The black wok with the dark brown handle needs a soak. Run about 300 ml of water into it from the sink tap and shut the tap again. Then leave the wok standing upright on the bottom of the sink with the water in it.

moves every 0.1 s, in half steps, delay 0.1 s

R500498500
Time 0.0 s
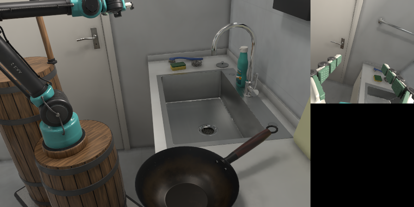C528 R451547592493529595599488510116

R510506492496498495500
R526516477492494490500
R544528458485490484500
R560540439481486477500
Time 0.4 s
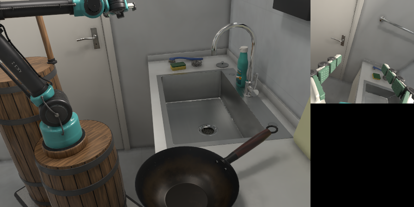C528 R455549589492533594598484514116

R572548424477482474500
R575552416474480476500
R573550410474478476500
R572548407474478476500
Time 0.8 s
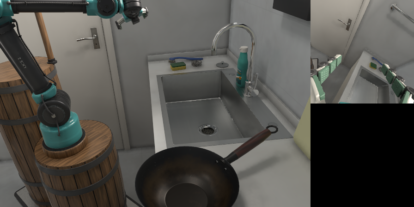C528 R470560572488549586591470530116

R570548403474476478500
R570548403475474479500
R568546404476472481500
R568546404476472481500
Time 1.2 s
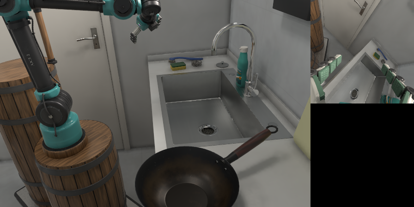C528 R485570551482565574578463551116

R569544401477470483500
R568542397477470485500
R565540396480470486500
R564538397480468486500
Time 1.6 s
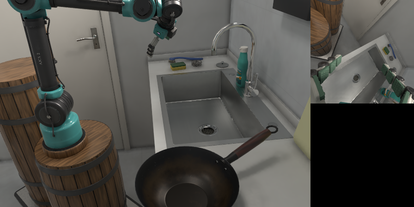C528 R500580530476578559560464572116

R564538397480468486500
R565536396481468488500
R565536396481468490500
R565536396482466492500
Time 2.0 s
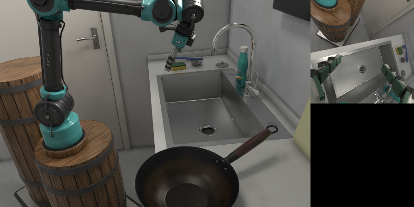C528 R514588507472586542538470587116

R565534396482466492500
R565534396482466492500
R567532395483466494500
R567530395481466496500
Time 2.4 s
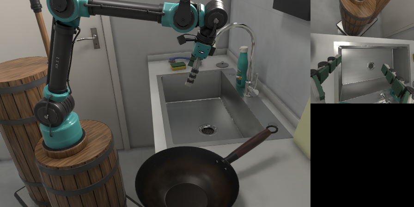C528 R528596485468592525514479597116

R567528394482464498500
R564524392483464500500
R564522392484464504500
R566520392484464504500
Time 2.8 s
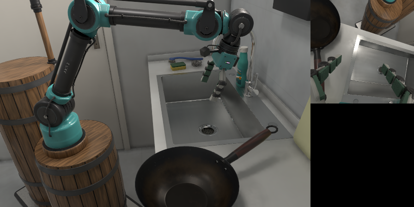C528 R542602462464593506488490599116

R566520392485464506500
R563520390484464508500
R558522394485466510500
R551526404487468511500
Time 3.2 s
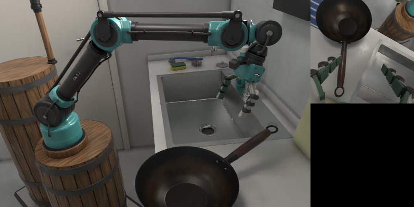C528 R556607439460590487464497593116

R538530426491476510500
R522530455494486507500
R509520479494492502500
R502508493
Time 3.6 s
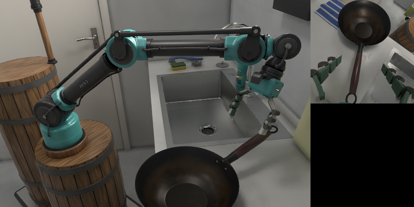C528 R563614425456587476451499587116

hold
R498496501
hold
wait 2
R496492501
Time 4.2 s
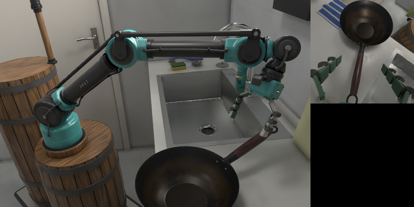C528 R564615425457587475450500587116

hold
hold
R496496500
hold
